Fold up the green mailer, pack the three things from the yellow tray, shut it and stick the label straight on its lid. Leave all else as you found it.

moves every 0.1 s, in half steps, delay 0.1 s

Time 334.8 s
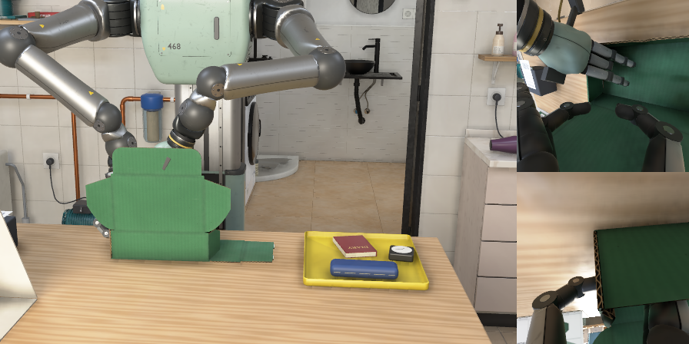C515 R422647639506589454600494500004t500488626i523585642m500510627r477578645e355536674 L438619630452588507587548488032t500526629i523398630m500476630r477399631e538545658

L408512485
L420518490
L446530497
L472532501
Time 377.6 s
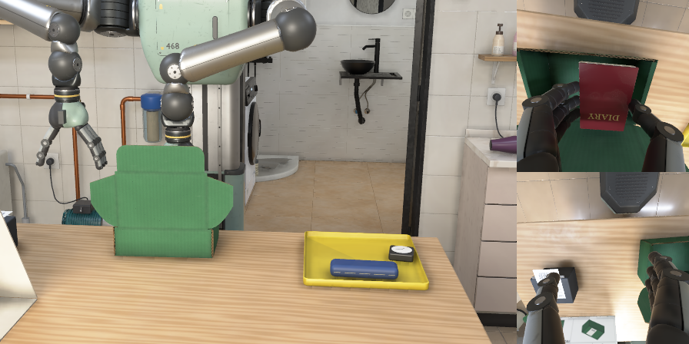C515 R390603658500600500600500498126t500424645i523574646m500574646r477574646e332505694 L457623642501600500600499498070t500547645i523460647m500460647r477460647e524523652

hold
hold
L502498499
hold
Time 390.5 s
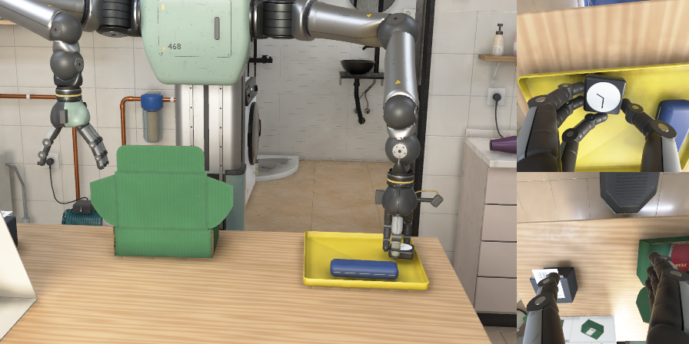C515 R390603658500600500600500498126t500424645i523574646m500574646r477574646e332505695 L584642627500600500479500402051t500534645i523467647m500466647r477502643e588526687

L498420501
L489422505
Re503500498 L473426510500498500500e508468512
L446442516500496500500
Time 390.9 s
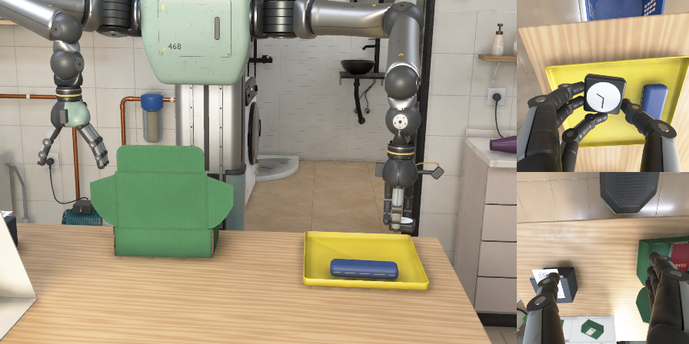C515 R390603658500600500600500498126t500424645i523574646m500574646r477574646e332505695 L582626628500600499479499402051t500534645i523467647m500466647r477502643e592520692

L418464524501496502500
L402482529503494501500
L399490531502494499500
L396494531500494500500
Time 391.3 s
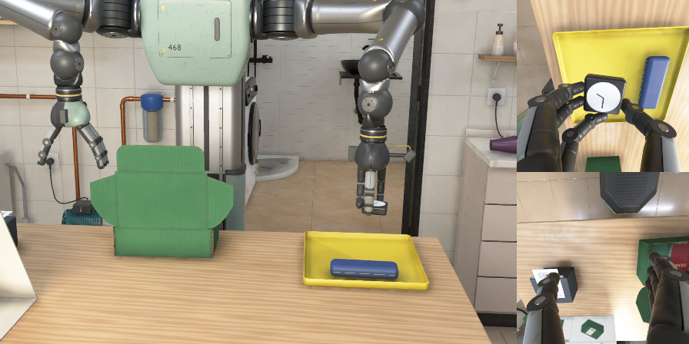C515 R390603658500600500600500498126t500424645i523574646m500574646r477574646e332505695 L565619632500600500483500401051t500534645i523467647m500466647r477502643e592516694

L397494532500494500500e481492470
L399492531501494502500
L396492531501494502500
L399494531500494500500
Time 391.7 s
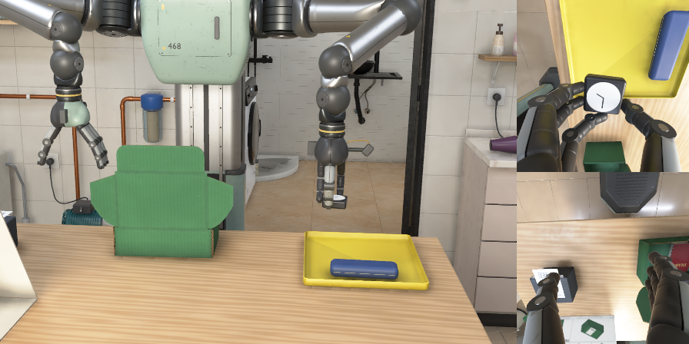C515 R390603658500600500600500498126t500424645i523574646m500574646r477574646e332505694 L543618639500600500488500401051t500534645i523467647m500466647r477502643e589515688

L398494530500494500500
L396494531501494502500e451494446
L397494528501494502500
L399496524500496500500
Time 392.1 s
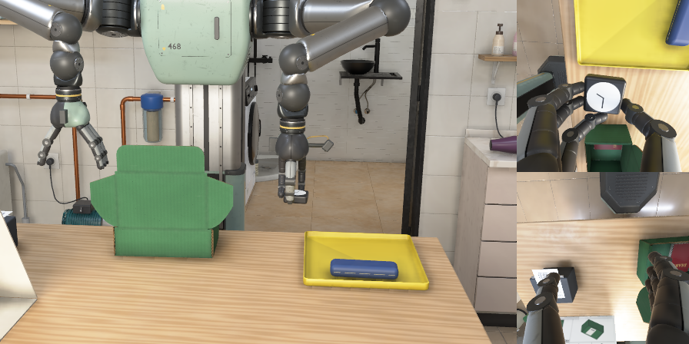C515 R390603658500600500600500498126t500424645i523574646m500574646r477574646e332505694 L520617645500600500492500400051t500534645i523467647m500466647r477502643e580515678

L396498519500496500500
L395500510
L395504503
L397506499e407506451
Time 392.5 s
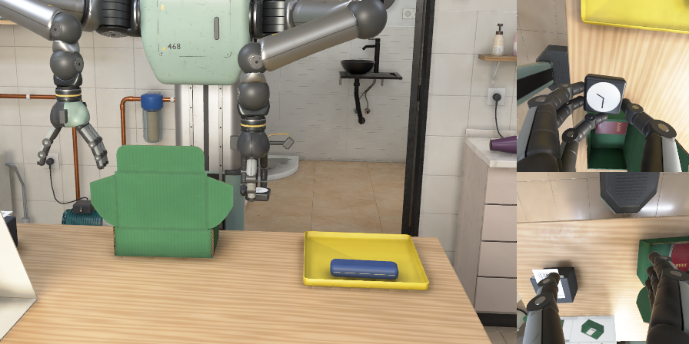C515 R390603658500600500600500498126t500424645i523574646m500574646r477574646e332505695 L497617647501600500495500400051t500534645i523467647m500466647r477502643e564516665

L398506496500498500500e405508456
L397506495e404510462
L398506496e402514470
L397506495e398512478
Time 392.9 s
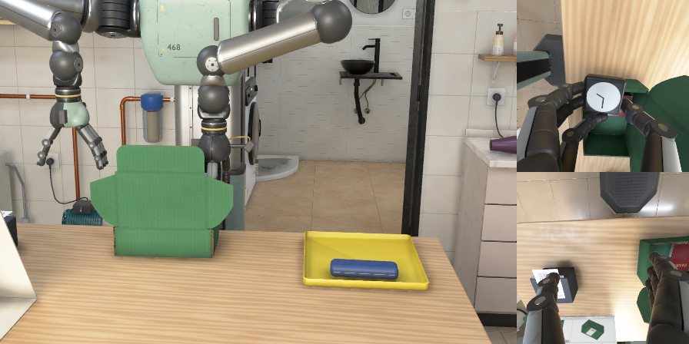C515 R390603658500600500600500498126t500424645i523574646m500574646r477574646e332505695 L474619646501600500496500400051t500534645i523467647m500466647r477502643e543518656

L399508494499498503500e403512482
L396506493
L398506496e395498496
L400506495e391488503
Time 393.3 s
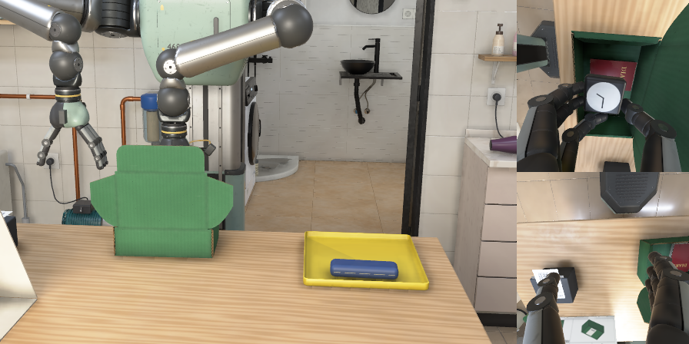C515 R390603658500600500600500498126t500424645i523574646m500574646r477574646e332505695 L451621644500600500497500400051t500534645i523467647m500466647r477502643e521521652

L400506495
L421504496500498500500
L467500500
L496498500498500501500
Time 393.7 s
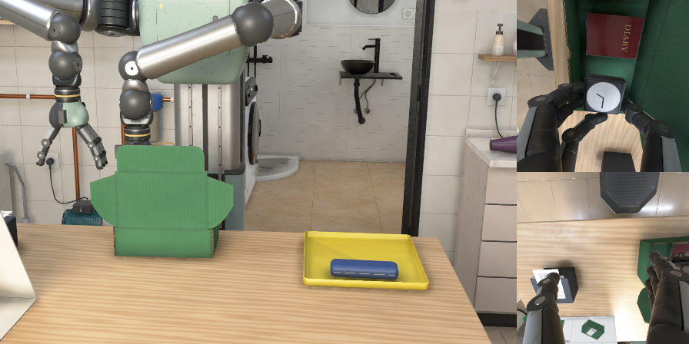C515 R390603658500600500600500498126t500424645i523574646m500574646r477574646e332505694 L432622643501600501497501400051t500534645i523467647m500466647r477502643e499520654

hold
hold
hold
hold
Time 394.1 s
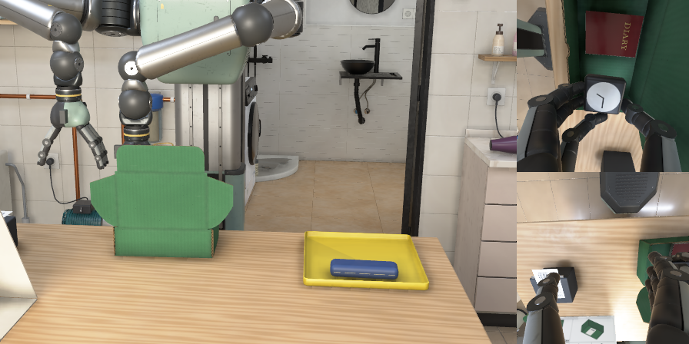C515 R390603658500600500600500498126t500424645i523574646m500574646r477574646e332505694 L433622643500600500497500400051t500534645i523467647m500466647r477502643e498521654

L504498502
hold
hold
hold
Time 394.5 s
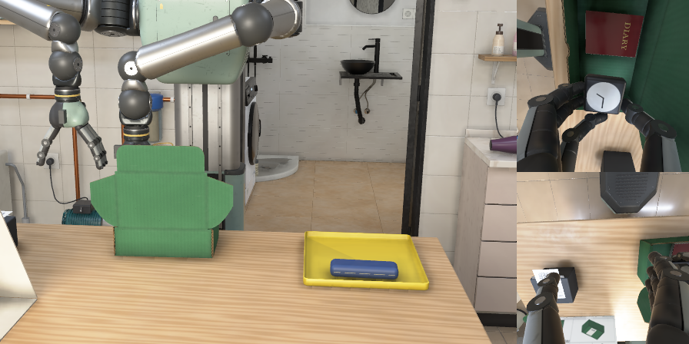C515 R390603658500600500600500498126t500424645i523574646m500574646r477574646e332505694 L433622643500600500497500400051t500534645i523467647m500466647r477502643e499521654

hold
L504526502
L506552501
L506564501
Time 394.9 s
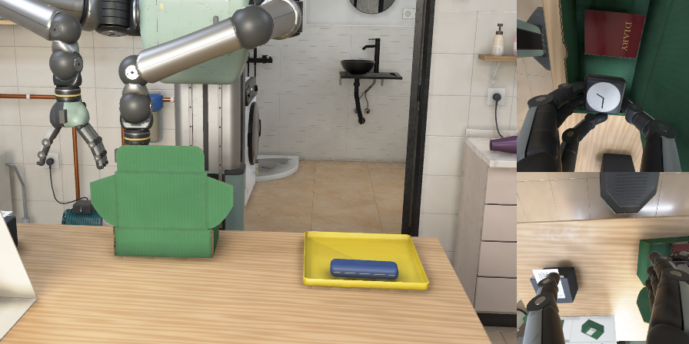C515 R390603658500600500600500498126t500424645i523574646m500574646r477574646e332505694 L433627643500600500497500400051t500534645i523467647m500466647r477502643e499522654

L504562502
L502556503
L502550503
L502540503
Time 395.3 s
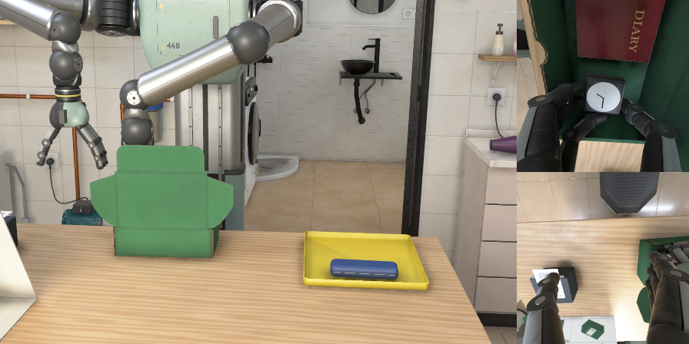C515 R390603658500600500600500498126t500424645i523574646m500574646r477574646e332505694 L433640643500600500497500400051t500534645i523467647m500466647r477502643e496531655

L502526503
L501512502
L503504501
hold
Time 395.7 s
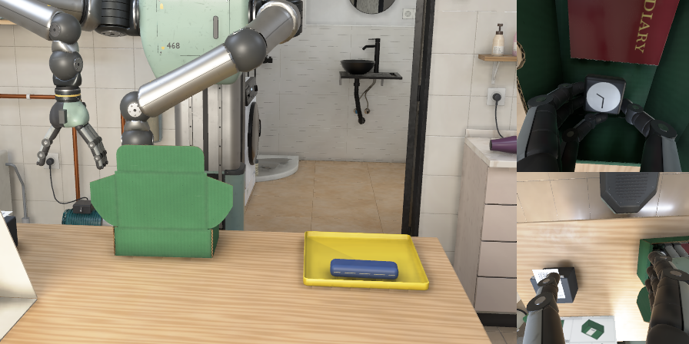C515 R390603658500600500600500498126t500424645i523574646m500574646r477574646e332505694 L433645643500600500497500400051t500534645i523467647m500466647r477502643e495535656

hold
Lt500487497i500511498m500511498
Lt500496499i500504499m500504499
Lt500501500i500499500m500499500
Lr500499500
Li500499500m500499500r500498500
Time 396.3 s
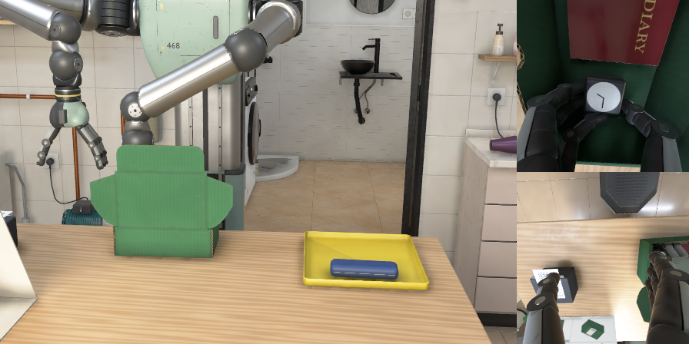C515 R390603658500600500600500498126t500424645i523574646m500574646r477574646e332505694 L433645643500600500497500400053t500536645i523466647m500465647r477502643e495535656

Lt500501500i500499500m500499500
Lt500503500i500497500m500497500r500496500
Lt500507500i500493500m500493500r500489502
Lt500510500i500491500m500488500r500480503
Lt500511500i500489500m500484499r500476503
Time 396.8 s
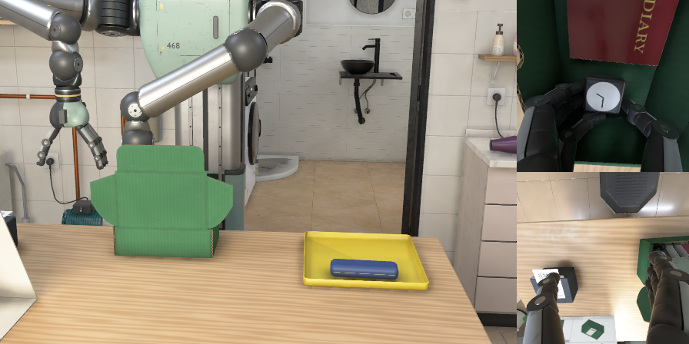C515 R390603658500600500600500498126t500424645i523574646m500574646r477574646e332505694 L433645643500600500497500400059t500538645i523463647m500462647r477498643e495535656

Lt500509500i500491500m500484499r500474502
Lt500507500m500487499r500478502
Lt500506500i500498500m500490499r500482501
Lt500506499i500501499m500491498r500485500
